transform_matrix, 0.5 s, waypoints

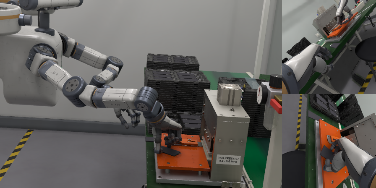R 530 -455 47, 16 -12 -98, 57 82 -1, 22, tips 16 21 106, 17 72 107, 6 44 72, -10 40 64, -22 39 58. L 409 -151 19, 40 -24 -88, -75 47 -47, 22, tips 15 -29 124, 23 -65 125, 6 -65 125, -10 -40 66, -21 -39 59. Camera 416 -1742 620, 2 96 -29, 100 0 6
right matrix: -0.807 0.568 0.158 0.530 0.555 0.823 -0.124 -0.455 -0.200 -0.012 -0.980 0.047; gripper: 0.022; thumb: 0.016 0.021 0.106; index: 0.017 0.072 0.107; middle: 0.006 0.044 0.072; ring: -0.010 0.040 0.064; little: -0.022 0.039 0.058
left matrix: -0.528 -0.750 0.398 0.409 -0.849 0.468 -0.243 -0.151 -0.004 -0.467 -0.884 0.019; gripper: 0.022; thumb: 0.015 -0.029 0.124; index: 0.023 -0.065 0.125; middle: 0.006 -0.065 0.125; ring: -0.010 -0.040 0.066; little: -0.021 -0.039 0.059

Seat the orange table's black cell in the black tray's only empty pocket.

right matrix: -0.834 0.528 0.158 0.532 0.515 0.849 -0.117 -0.407 -0.196 -0.016 -0.980 0.087; gripper: 0.007; thumb: 0.017 0.027 0.105; index: 0.017 0.066 0.106; middle: 0.006 0.044 0.067; ring: -0.010 0.041 0.060; little: -0.021 0.040 0.054
left matrix: -0.528 -0.751 0.398 0.409 -0.849 0.468 -0.243 -0.151 -0.004 -0.466 -0.885 0.019; thumb: 0.015 -0.028 0.124; index: 0.024 -0.065 0.125
